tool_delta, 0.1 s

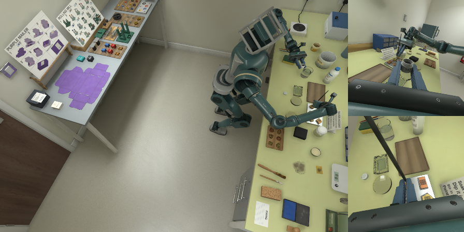R 894 1289 745, 23 72 66, 95 -1 -32, 5. L 827 1209 1004, 11 6 -99, -99 0 -11, 24. Base. Camera 2184, -7 88 47, 100 8 0

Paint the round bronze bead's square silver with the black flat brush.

R502500499500500500496 L500500500500500500476 B500500500
